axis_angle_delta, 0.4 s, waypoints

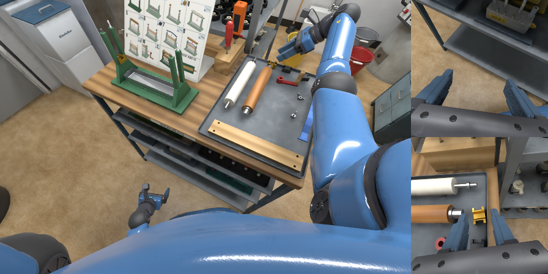R 718 -442 930, 32 59 -74, 88 -47 1, 42. L 335 193 518, 66 -13 -74, -27 -96 -8, 94. Base. Camera 97 -11 1379, 50 -8 -86, -16 -99 0

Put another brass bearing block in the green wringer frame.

right position: 0.4 0.8 -3.4; rotation: -0.27 -0.58 0.77 0.1
left position: 0.0 0.0 0.0
base: 0.0 0.0 0.0
